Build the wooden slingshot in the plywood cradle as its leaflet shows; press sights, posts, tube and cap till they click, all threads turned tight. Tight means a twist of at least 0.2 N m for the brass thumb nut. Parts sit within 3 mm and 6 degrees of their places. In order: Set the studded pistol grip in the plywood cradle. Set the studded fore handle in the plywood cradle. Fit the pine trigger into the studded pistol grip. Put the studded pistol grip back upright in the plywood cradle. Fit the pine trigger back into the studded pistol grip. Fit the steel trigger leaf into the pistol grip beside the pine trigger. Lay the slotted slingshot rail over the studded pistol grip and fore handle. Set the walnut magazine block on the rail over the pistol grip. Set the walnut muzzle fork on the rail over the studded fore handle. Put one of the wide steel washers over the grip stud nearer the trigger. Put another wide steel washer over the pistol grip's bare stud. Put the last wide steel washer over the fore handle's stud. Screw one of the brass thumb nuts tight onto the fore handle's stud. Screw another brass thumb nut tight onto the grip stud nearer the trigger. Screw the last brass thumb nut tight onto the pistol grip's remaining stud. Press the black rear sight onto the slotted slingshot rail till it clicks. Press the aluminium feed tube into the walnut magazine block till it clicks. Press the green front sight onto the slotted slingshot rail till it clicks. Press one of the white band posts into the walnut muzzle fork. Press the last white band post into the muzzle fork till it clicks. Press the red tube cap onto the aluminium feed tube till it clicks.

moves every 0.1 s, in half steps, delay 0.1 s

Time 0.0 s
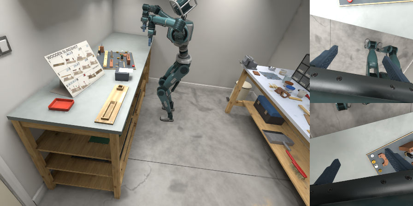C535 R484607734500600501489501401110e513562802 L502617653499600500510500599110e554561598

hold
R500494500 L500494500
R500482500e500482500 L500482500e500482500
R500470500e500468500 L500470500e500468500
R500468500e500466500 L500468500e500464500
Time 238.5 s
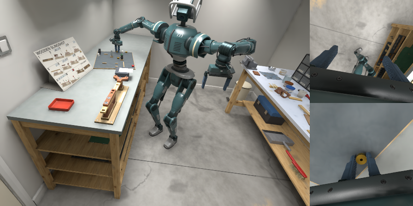C535 R413668721500600500413500550025e479581707 L592609448500600500400500505110e646563500

R509458453500486500500e528488516
R513462425500478500500
R517464404500472500500
R521468394500468500500
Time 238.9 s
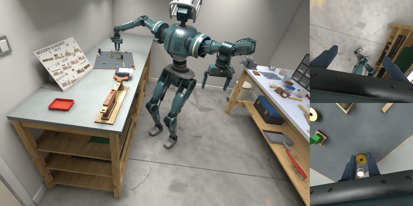C535 R415660706500600500407500536025e485577709 L592609448500600500400500505110e646563500

R520470393500468500500
R519474391499468498500
R519478391499468498500e491504496
R520482390499468498500e488508496
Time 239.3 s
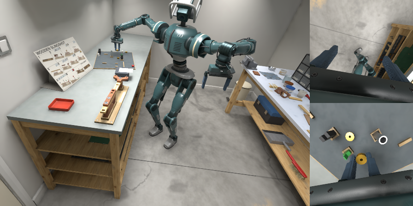C535 R419654683500600500401500513025e486576709 L592609448500600500400500505110e646563500

R520482390500468500500e478510490
R520486390500468500500e471514487
R522488389500468500500
R519488388499468498500
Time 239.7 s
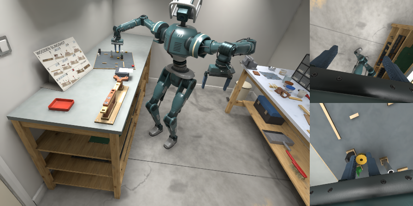C535 R424651660500600500401500489025e480578707 L592609448500600500400500505110e646563500

R520488390499468498500
R520488390500468500500
R520488390500468500500
R519488388500468500500
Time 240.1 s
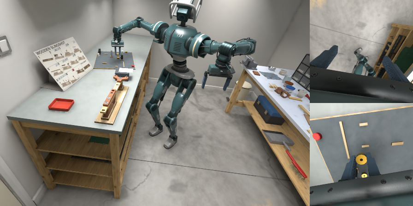C535 R428648636500600500406500466025e469584699 L592609448500600500400500505110e646563500

R519488388498466501500
R519488391498466501500
R519486391500468500500
R520488390500468500500e442522411
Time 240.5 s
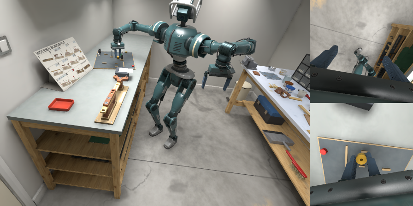C535 R432646613500600500417500444025e456591684 L592609448500600500400500505110e646563500

R519488388499468498500
R520486390500468500500
R520488390500468500500
R520488390498468501500
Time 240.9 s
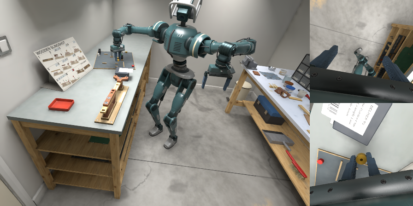C535 R437643589500600501432500426025e446595663 L592609448500600500400500505110e646563500

R519488388498468501500
R520488390498466501500
R520488390500466500500
R519486388500468500500
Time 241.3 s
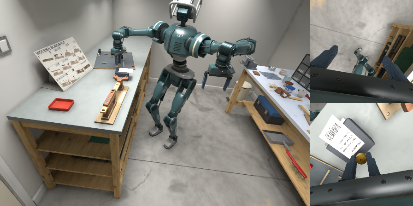C535 R441641565500600500452500412025e443596640 L592609448500600500400500505110e646563500

R519486388498468501500
R520488390498468501500
R519492391498468501500
R517506396498470501500
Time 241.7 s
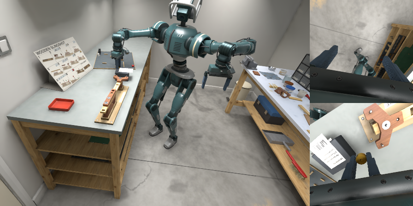C535 R445638542500600500474500403025e446594616 L592609448500600500400500505110e646563500

R515520407498472501500
R513524432500480500500
R507520456497488499500
R502512480497494499500
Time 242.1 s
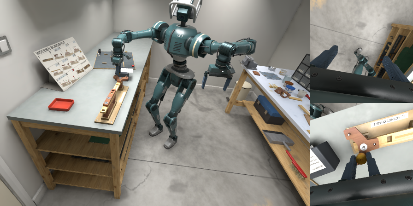C535 R448642527500600500490500401025e453594601 L592609448500600500400500505110e646563500

hold
hold
hold
R504502500
R512504500
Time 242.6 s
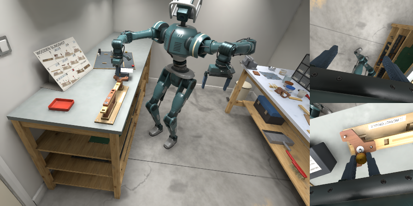C535 R448643526500600499491499400025e453594601 L592609448500600500400500505110e646563500

R513506499501500502500
R513506499
R509504499
hold
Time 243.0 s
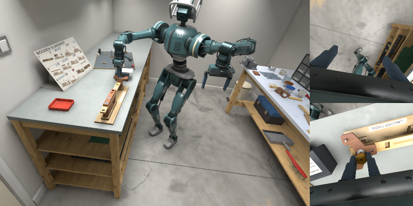C535 R451644526499600500490500400025e453595601 L592609448500600500400500505110e646563500

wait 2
R500500500
R500502500
R500506500
R500508500
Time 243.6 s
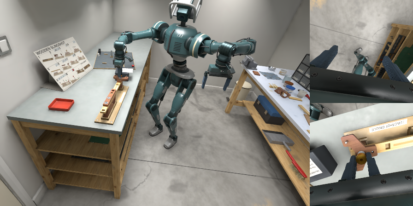C535 R451645526499600500490500400025e453595601 L592609448500600500400500505110e646563500

R500508500
R500508500
R500508500
R500508500
